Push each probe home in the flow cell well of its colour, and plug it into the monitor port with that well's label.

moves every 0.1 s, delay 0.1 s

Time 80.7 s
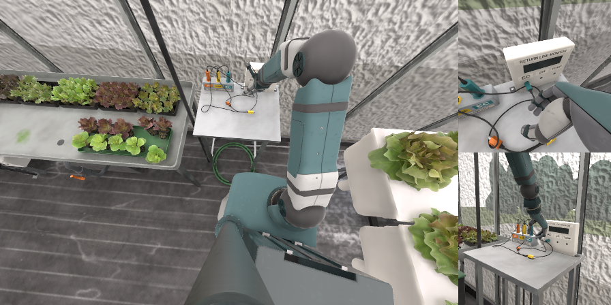C569 R526671400442580514568538563030t515524624i524569625m506569625e546555311

R472510494518480492500t500499500
R472510494517481492500t500499500i500501500m500501500
R475509494516484492500
R480508494513487493500
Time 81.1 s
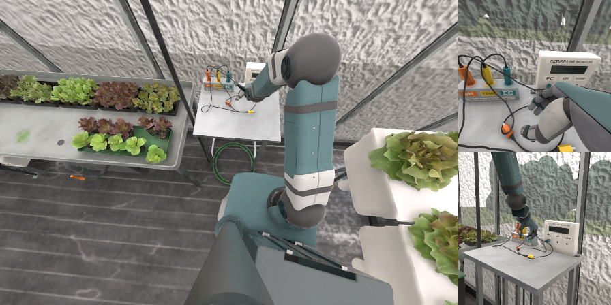C569 R515676397448583519548510587032t515524624i524570625m506570625e541557312

R485505496510491495500
R489503497507494497500
R494502498
R498501499501499500500
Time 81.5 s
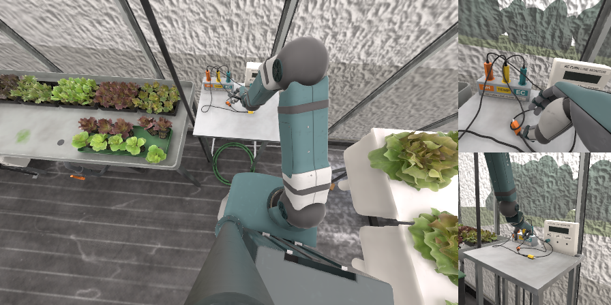C569 R509678396451584523536495593032t515524624i524571625m506571625e538560314

hold
hold
R500506498
R500513496
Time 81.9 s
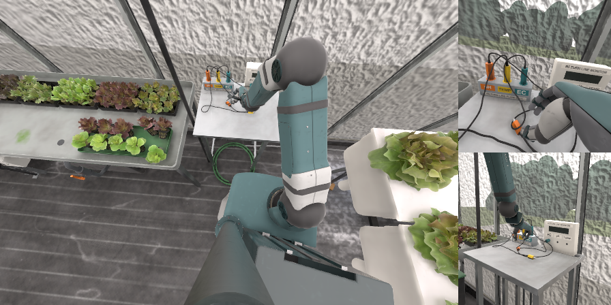C569 R509678396451584524536495593032t515524624i524571625m506571625e537560314

R500519495
R500523495
R499524497
R498522501501499500500
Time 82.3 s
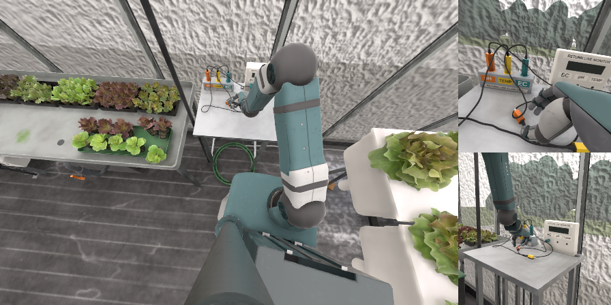C569 R509688394451584524536495593032t515523624i524571625m506571625e536567319

R495515506
R492507511500499500500
R492503510
R494501508500499500500t500505500i500495500m500496500
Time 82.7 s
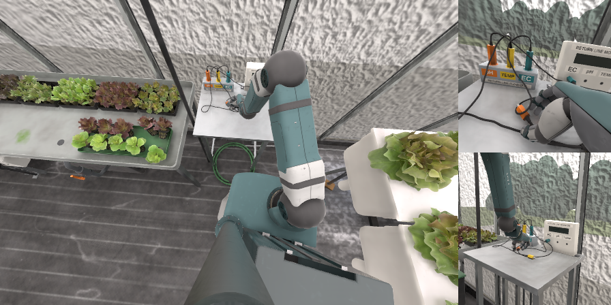C569 R506693397450584523534494594032t515523624i524571625m506571625e534571322

R497501504
R499500500t500505500i500495500m500496500
Rt500505500i500495500m500496500
Rt500504500i500495500m500496500
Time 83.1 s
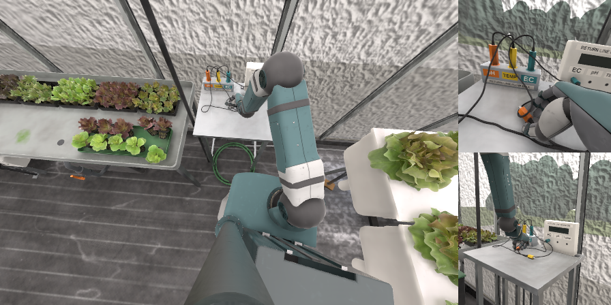C569 R505693398450584523534494594021t515529624i524564625m506566625e534573323

R500500500t500504500i500495500m500496500
Rt500504500i500495500m500496500
Rt500505500i500495500m500496500
Rt500505500m500495500
